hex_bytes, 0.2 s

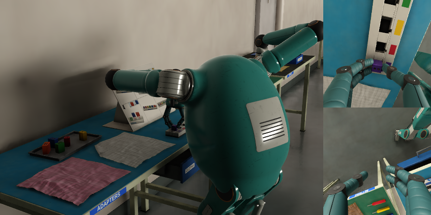R 500 501 2093, 0 100 -1, -80 0 -60, 40, tips 0 -29 145, 12 28 146, -12 28 146. L 51 631 1888, -3 100 -4, 92 1 -39, 18, tips 0 18 145, 12 -16 146, -12 -18 147. Base. Camera 1481, 0 28 96, 100 2 0

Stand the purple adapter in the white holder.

800800800800800800AEF800800800800800800800800800801800808800800800DB280086981E8007BD815800786824800800800
